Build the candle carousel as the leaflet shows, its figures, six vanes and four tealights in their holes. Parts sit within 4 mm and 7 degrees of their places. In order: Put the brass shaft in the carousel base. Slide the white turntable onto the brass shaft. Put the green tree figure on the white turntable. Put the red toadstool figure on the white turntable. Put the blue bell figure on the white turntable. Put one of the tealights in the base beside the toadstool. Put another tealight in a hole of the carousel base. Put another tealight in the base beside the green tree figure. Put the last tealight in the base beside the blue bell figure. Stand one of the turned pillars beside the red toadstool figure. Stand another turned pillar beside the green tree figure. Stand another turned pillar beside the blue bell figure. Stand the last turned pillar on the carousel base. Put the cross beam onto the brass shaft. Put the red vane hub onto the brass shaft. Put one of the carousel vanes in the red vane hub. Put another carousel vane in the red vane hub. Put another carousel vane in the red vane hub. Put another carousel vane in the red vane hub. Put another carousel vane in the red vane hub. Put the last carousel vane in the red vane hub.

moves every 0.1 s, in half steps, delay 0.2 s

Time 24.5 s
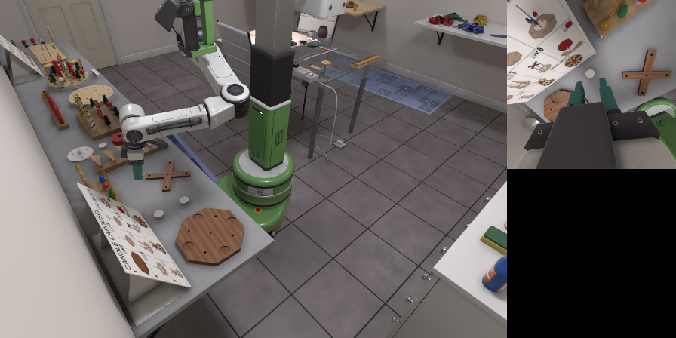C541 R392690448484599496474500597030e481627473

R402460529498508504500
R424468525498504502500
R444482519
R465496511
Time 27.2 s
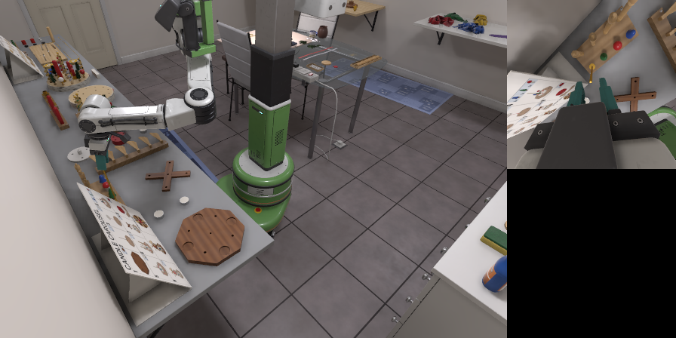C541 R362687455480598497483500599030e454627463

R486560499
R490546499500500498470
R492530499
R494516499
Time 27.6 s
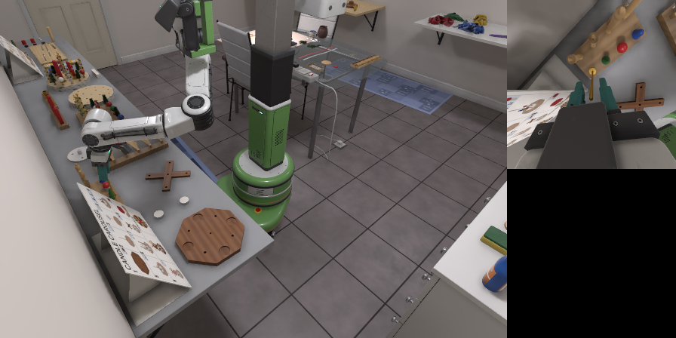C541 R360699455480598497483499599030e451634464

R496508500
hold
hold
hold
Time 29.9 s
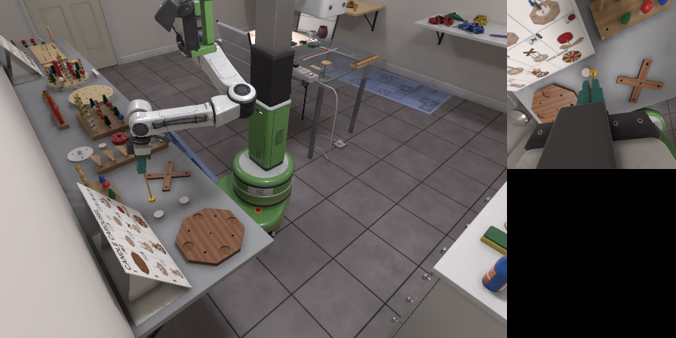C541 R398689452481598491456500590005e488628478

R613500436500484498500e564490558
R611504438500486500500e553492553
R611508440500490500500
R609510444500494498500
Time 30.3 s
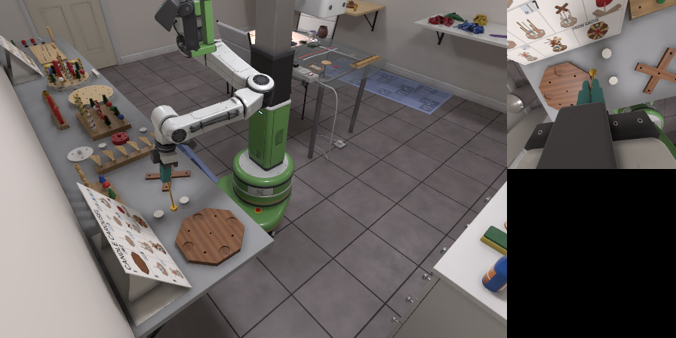C541 R422688439483598489445500583005e502625489

R596516451500496498500
R581520461
R558522473e512508519
R537522485e507508513
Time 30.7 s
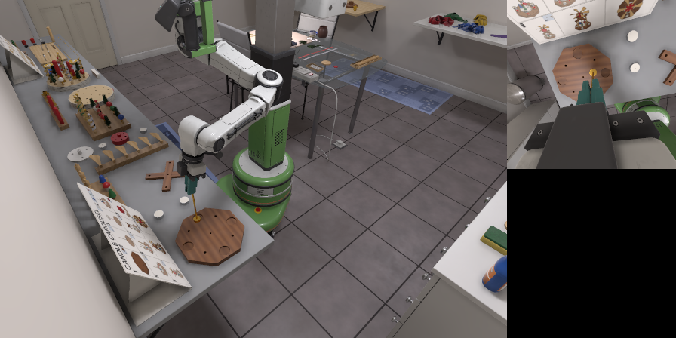C541 R449690425484598488439499579005e509625496

R515522493e503510508
R502520498
R496514500
R496508500
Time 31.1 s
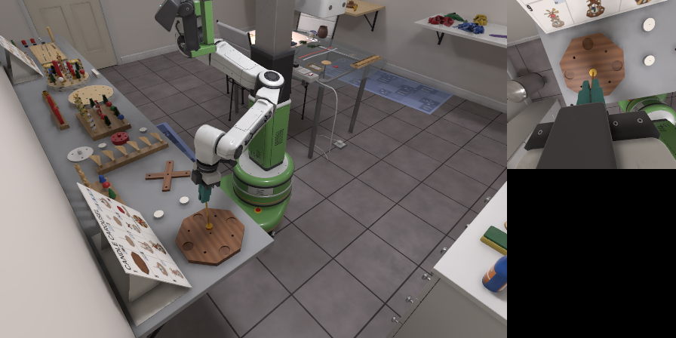C541 R458694421484598488439499579005e510627498

hold
hold
hold
hold
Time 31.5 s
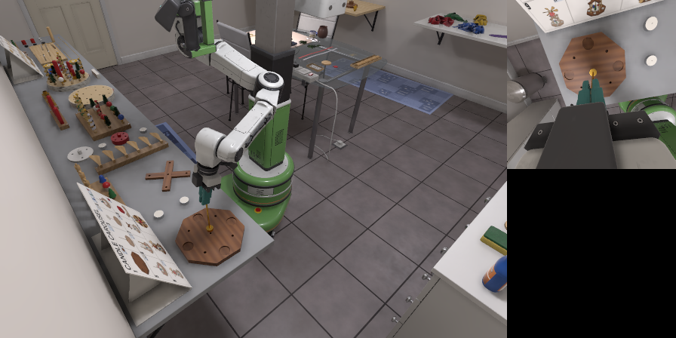C541 R458696421484598488439500579005e509628498

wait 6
R496502502
hold
hold
hold
hold
R498504500
R498508500
R496512500
R496514500
R496514502
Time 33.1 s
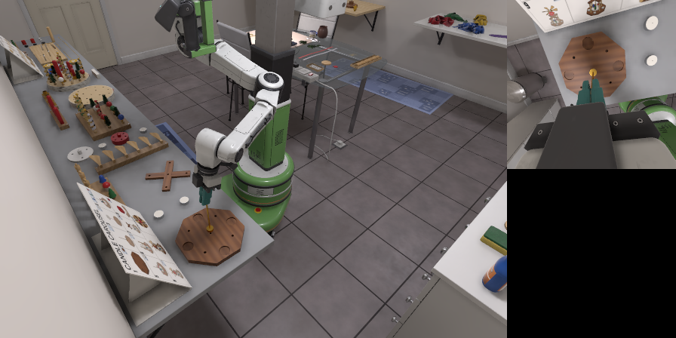C541 R458697421484598488439500579005e509628498

R498514502
R496516500
R496516500
R496514500
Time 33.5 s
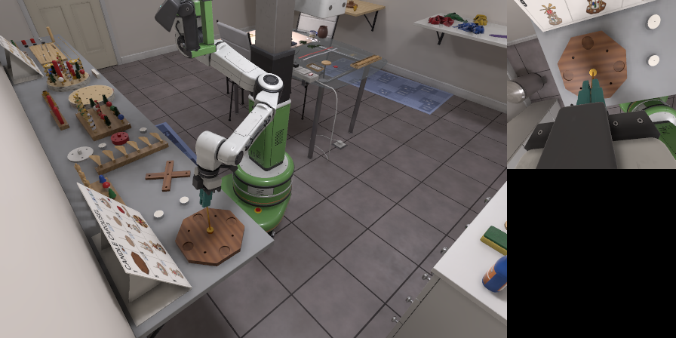C541 R458699421484598488439500579005e509630498

R498510502
R496508500
hold
hold
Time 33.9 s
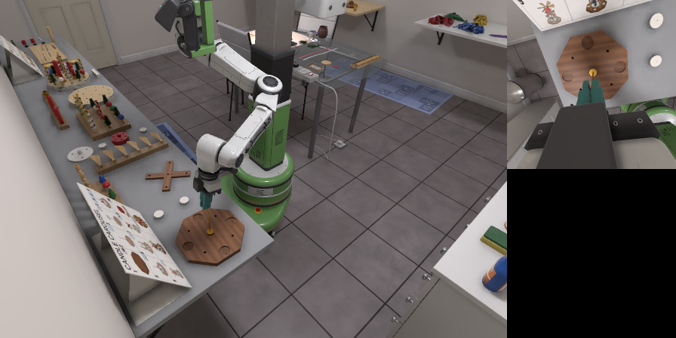C541 R458702421484598488439500579005e508631498

hold
R498506502500500500522
hold
hold
hold
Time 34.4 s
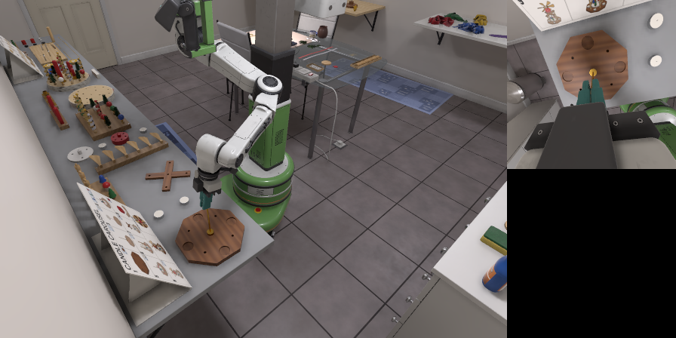C541 R458702421484598488439500579005e508631498

hold
R496502500
hold
hold
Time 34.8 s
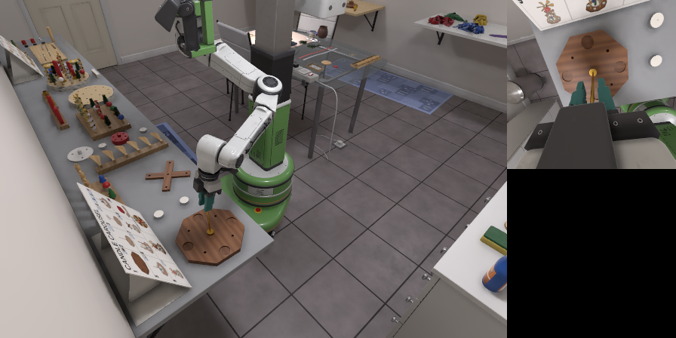C541 R458702421484598488439500579027e508632498

R496500500
R498494502
R498486504
R502474504
R503462506e513476507
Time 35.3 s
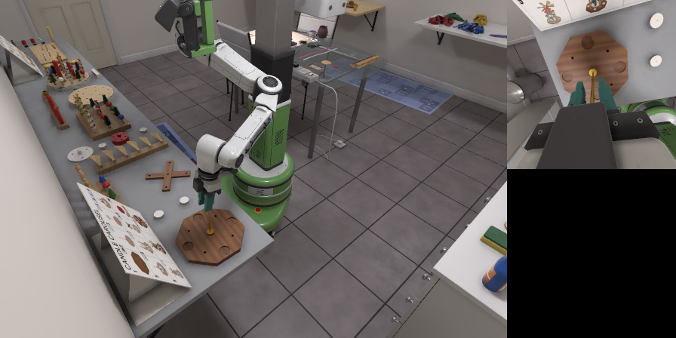C541 R458702421484598488439500579027e508631498

R505450508e517468510
R503444510
R497448512500500500500
R485456515500500500513
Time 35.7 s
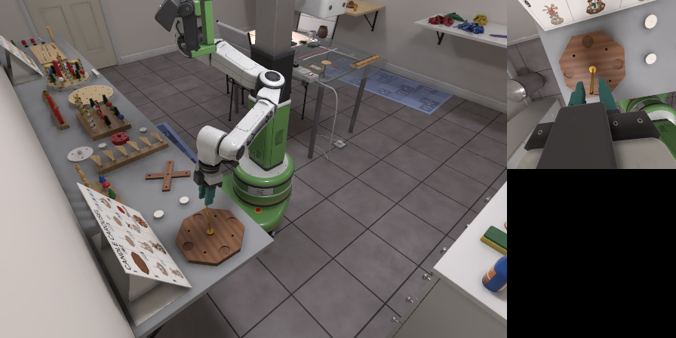C541 R459695422484598488439500579027e511626499

R464468527
R441480537e504492504
R418494550500500500500e498498496
R403504557e493504491
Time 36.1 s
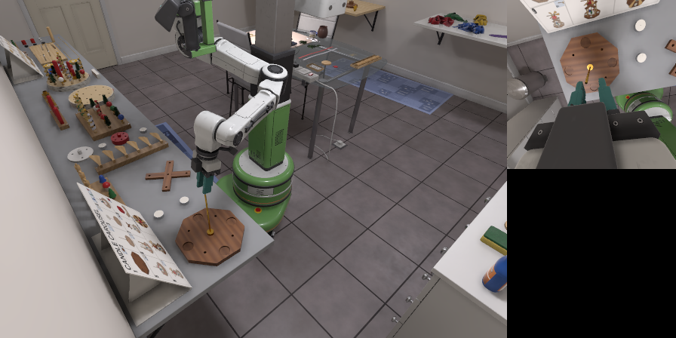C541 R457683426484598488439500579027e513622500

R391512564498498502500e489516489
R388518566496498504500e485526487
R388524568495498507500e483530488
R388526568495496509500e481532486
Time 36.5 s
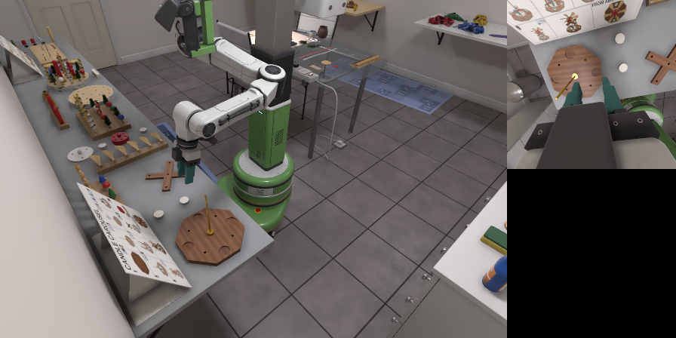C541 R441683436484598487438500579040e510622497

R388528570495496509500
R390530572495498509500
R392530572493496509500
R392532572493496509500
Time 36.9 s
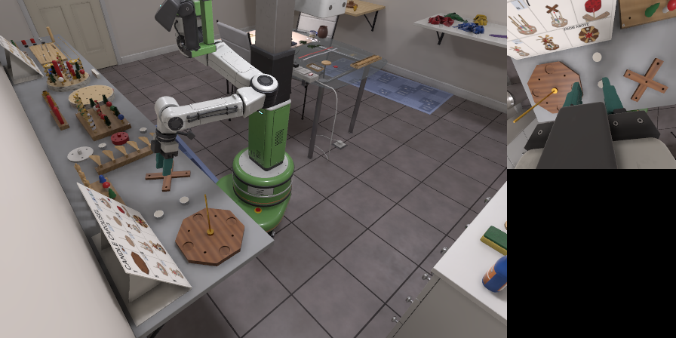C541 R415688452479596482436500577040e503629491

R392534572493496509500
R394534572493496509500e436550478
R394534574493496509500e430552480
R394534574493498507500e422558487
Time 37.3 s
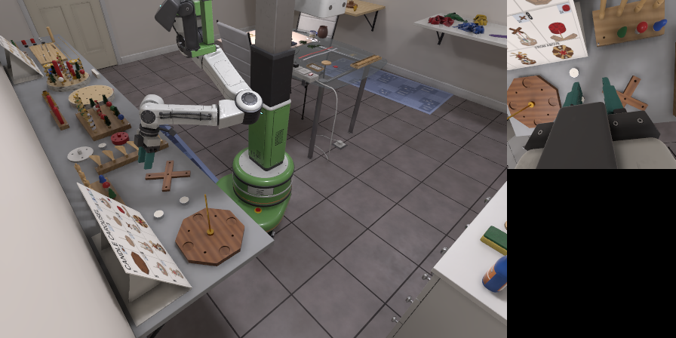C541 R393694467473593476434500575040e489642484

R396534574493496507500e417562497
R398534576493496509500e414560506
R399536578493496509500e413558512
R396536576493496509500
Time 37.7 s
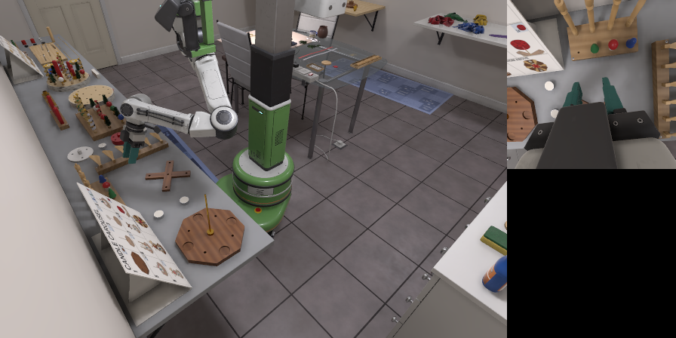C541 R372701483469590470432500573040e467655479

R396534576491496509500
R399534578491496509500
R401534579491496509500e411538538
R401534577491496509500
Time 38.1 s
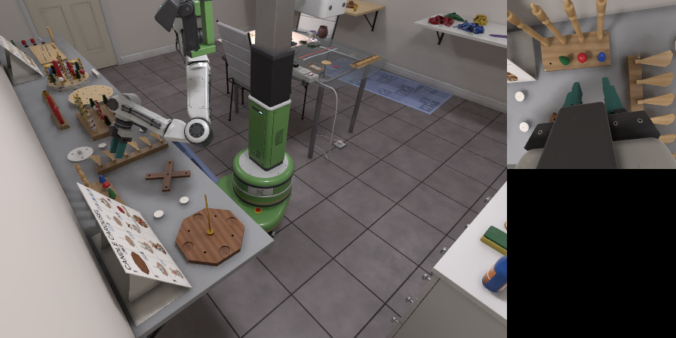C541 R351708499464586465429500571040e443669484

R399532578491498509500
R399532580491498509500e417524554
R401532579491496509500e415516556
R401532579491496509500e417508560
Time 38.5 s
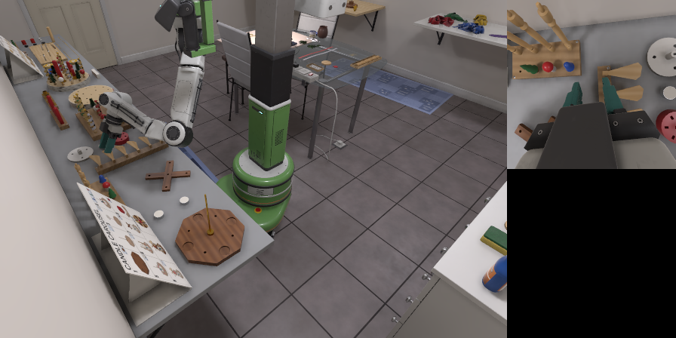C541 R330714516460582458427500569040e420677495

R399532582491496509500e417500562
R399530580491496509500e415492564
R403530577491496511500e419486564
R408528571491498511500e427480561
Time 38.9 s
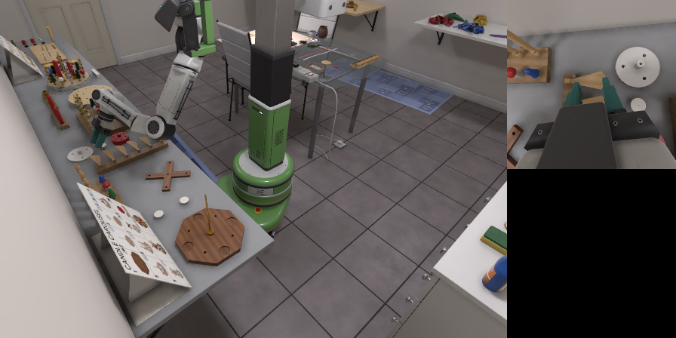C541 R311721534458577451425501566040e398679511

R421526555491498509500
R433524540495498507500
R450520521496500504500
R464516505
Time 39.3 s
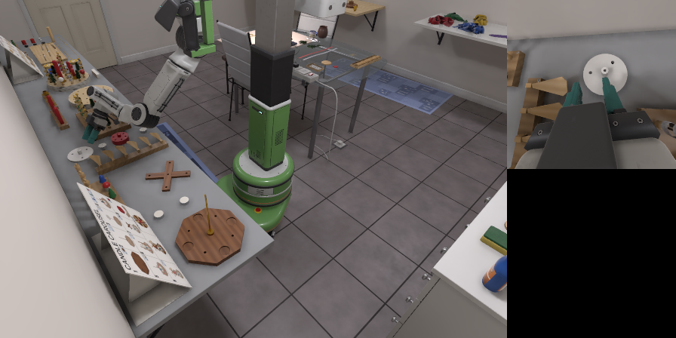C541 R293726549455570445423501564040e380675527

R478512496
R488510495
R492508497
hold
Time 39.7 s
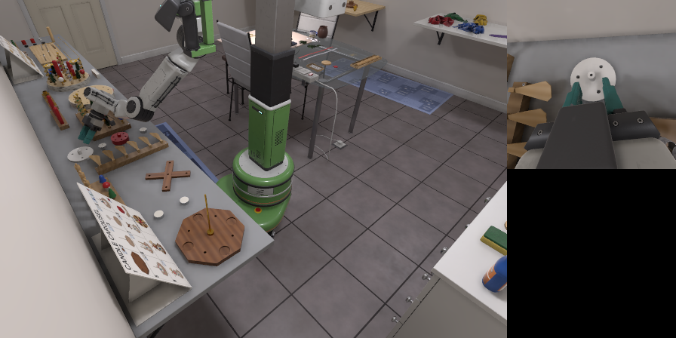C541 R287729552454568443423500563040e375672533

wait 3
R494506501
R494508499
hold
R494508501
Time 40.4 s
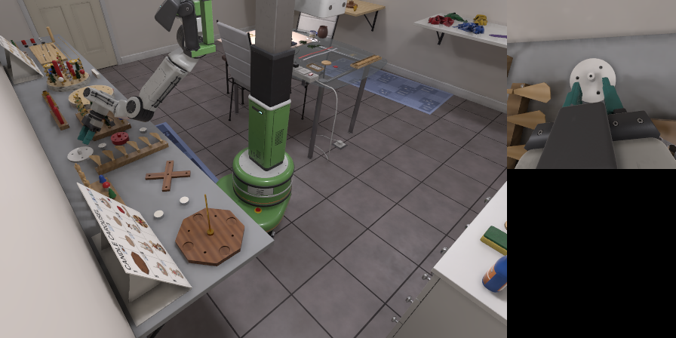C541 R286729551453568444423500564040e375672533

hold
hold
hold
hold
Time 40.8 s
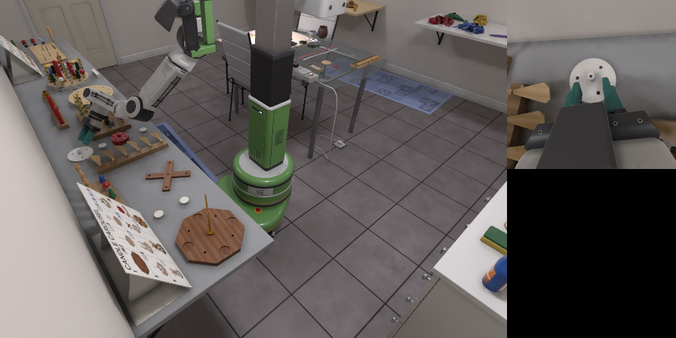C541 R286730551453568444423500564040e375672533

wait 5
R492510497
R489514493500498500500
R485522487
R480530482
R478536476
R476536474
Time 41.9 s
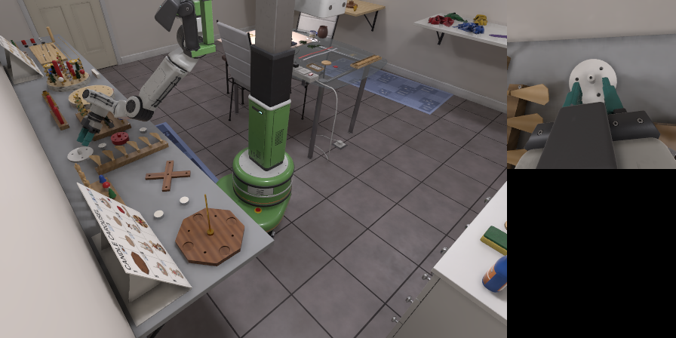C541 R285732550454568443422500563040e374672534

R478532478
R480526484500500500460
R485518491
R490514497
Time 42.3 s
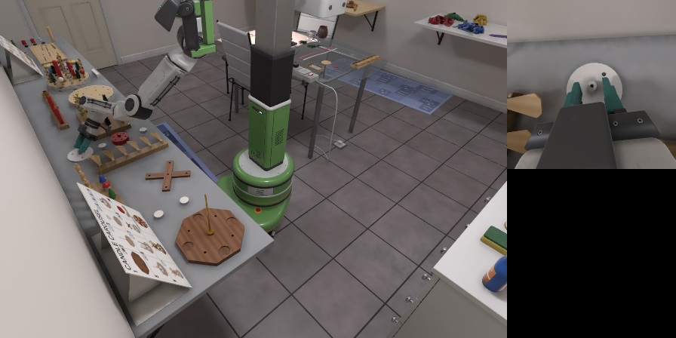C541 R281738544454568443422500563040e373671535

hold
R494508501
hold
hold
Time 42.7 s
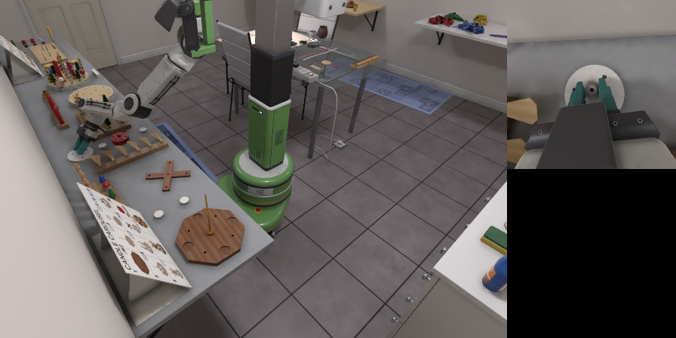C541 R280740543454568443422500563024e372670536

hold
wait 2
R494500501
R496490498
R503472490e524508450
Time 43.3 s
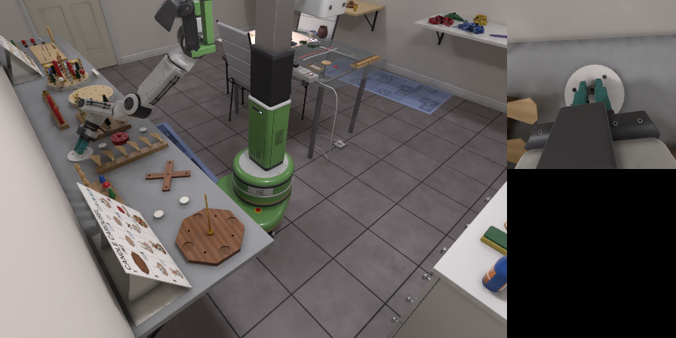C541 R280740543454568443422500563017e372670536

R510456479500502498500
R519436464500504498500
R530424451500504500500
R540420436498506500500
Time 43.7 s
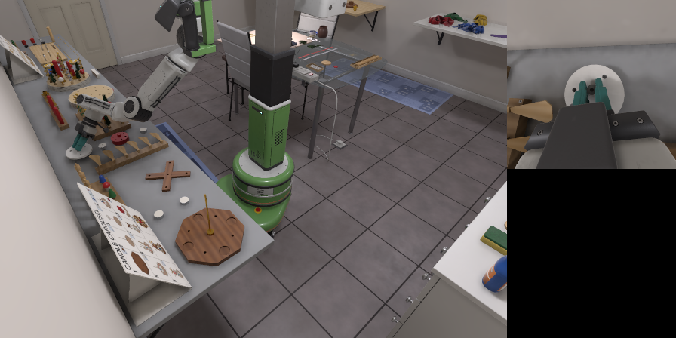C541 R282731540454569444423500564017e374671530

R547422425498510500500e581510400
R555428419500510498500e589504399
R559432416500510498500e596500405
R562438414500512500500e602494410
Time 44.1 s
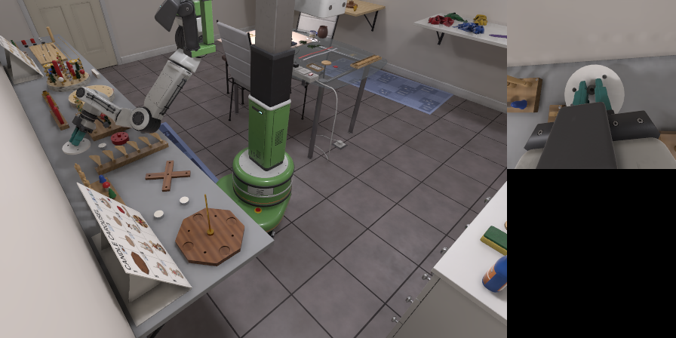C541 R292713526450568447427500569017e386673513

R566442412498512500500e611490416
R570448409498512498500e617484421
R572452411500514498500e622478427
R576456411500514498500e632472432
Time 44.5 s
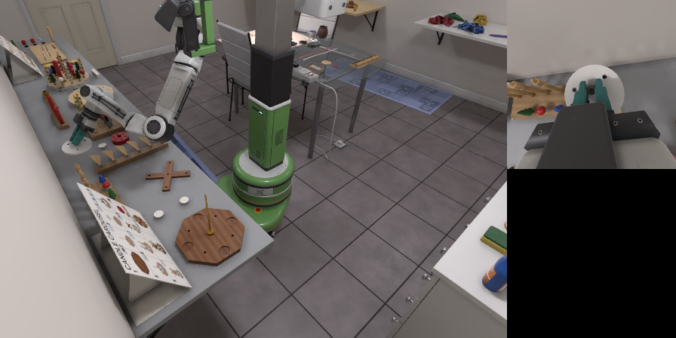C541 R307699508445568452434500575017e404672495

R580460412500514500500e639466441
R583466414500514500500e646458451
R587470416500514498500e653452462
R591474417500516498500e658446476
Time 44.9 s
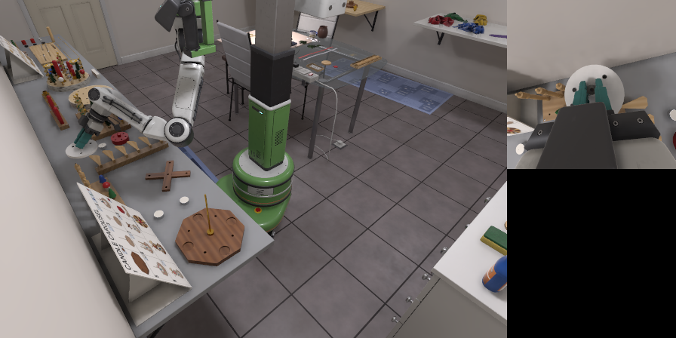C541 R324690490440568457442500581017e427667482

R595478421502516500500e662440487
R600484425502514500500e663434501
R602486426500512500500e658428516
R604490430500512500500
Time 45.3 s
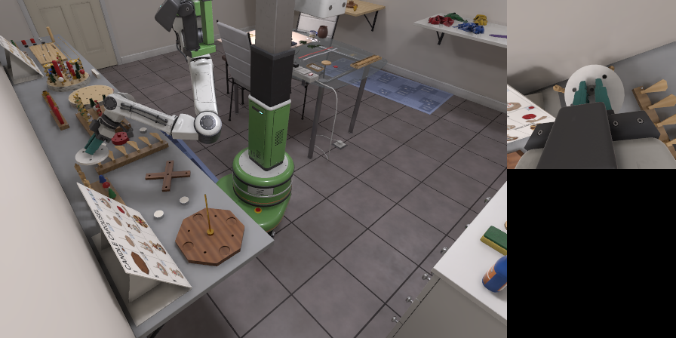C541 R344684473436568464451500587017e455657476

R608494434500510500500
R611496438500508500500
R613498441500506500500
R614500445
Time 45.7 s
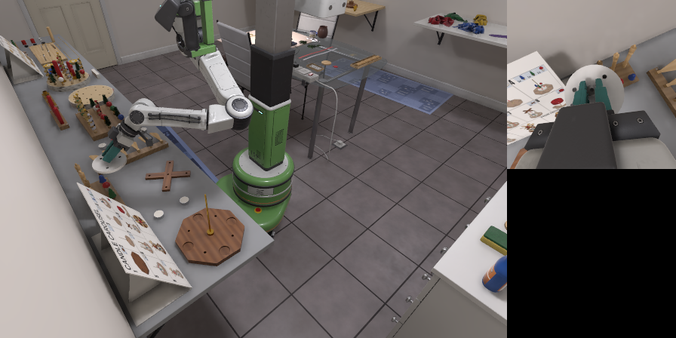C541 R367681459434568469458500591017e483643480

R616502447
R616500451
R616500453
R616500455
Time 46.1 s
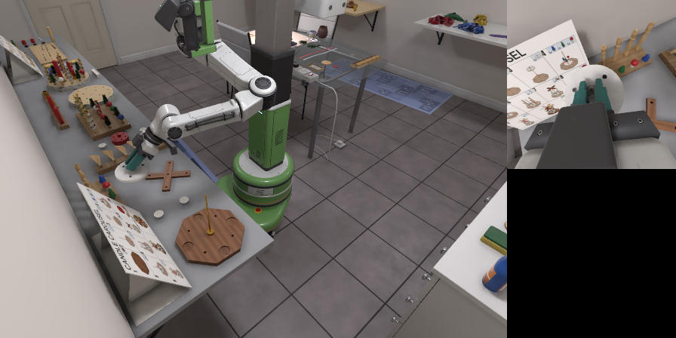C541 R393681447433568471460500592017e503629491

R617498457
R617494457
R617494457e524532568
R615492457e517522551
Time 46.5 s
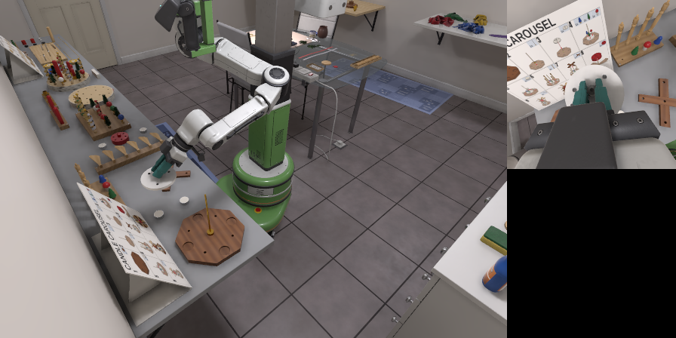C541 R419679437433568471460500592017e516627507

R613490458e511516537
R603492460e504516520
R589496464e501510508
R564502472
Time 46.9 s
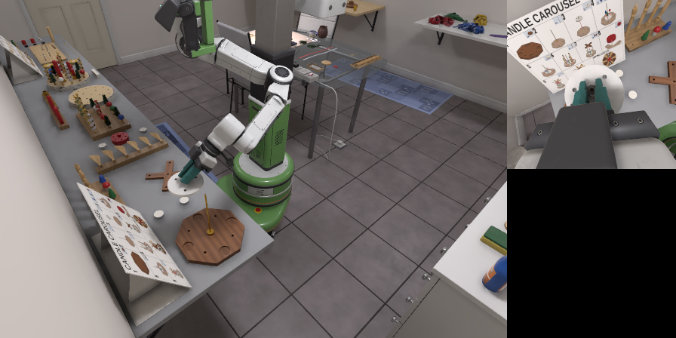C541 R441677429433568471460500592017e520631518

R543508482
R521514490
R508516495
R498514498
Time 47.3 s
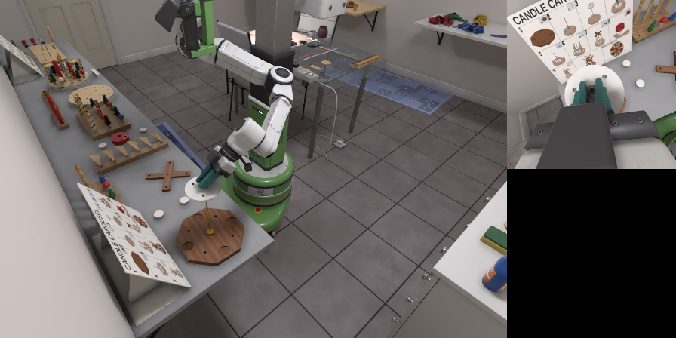C541 R457677422433568471460500592017e520632519

R496510500
hold
hold
hold
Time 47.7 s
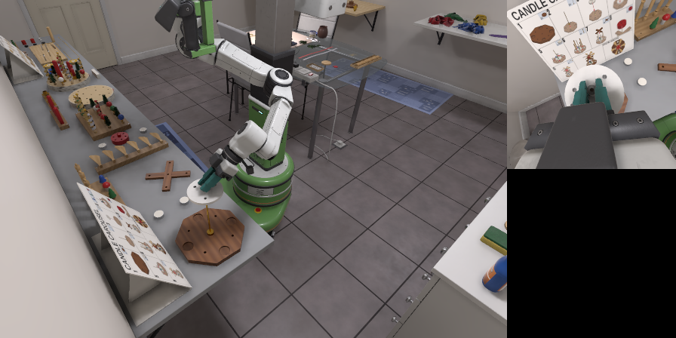C541 R458680422433568471460500592017e519634519

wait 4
R496500502
hold
R498500500
hold
hold
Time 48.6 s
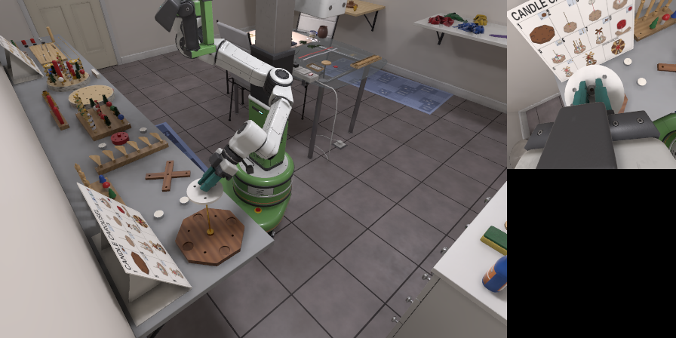C541 R458679422433568471460500592017e519634519

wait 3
R496504500
R494506501
R494508499
R496510498
R496514498
